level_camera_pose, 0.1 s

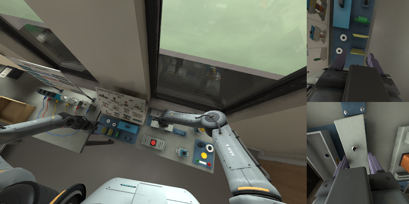R 76 940 133, 0 100 0, -25 0 -97, 58. L -427 852 93, 26 96 -8, -31 0 -95, 66. Base. Head 8 69. Camera 967, 0 93 36, 100 0 0
R519735283500600500475500403058 L393713273526596492469500405066 B500500500 E500500

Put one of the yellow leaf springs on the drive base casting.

R519735283500600500475500403048 L394719273526596492471500404066
